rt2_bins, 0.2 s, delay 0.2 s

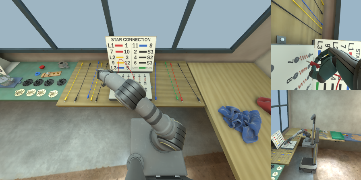R 512 305 88, 21 -57 -80, 89 44 -8, 2, tips 15 28 90, 17 46 92, 5 38 53. Base. Head 0 57. Camera 9 160 664, 54 0 -84, 0 -100 0

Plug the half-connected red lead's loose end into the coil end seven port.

0 126 129 126 125 124 126 254 128 128 128 128 128 128 128 128 128 128 128 128 128 128
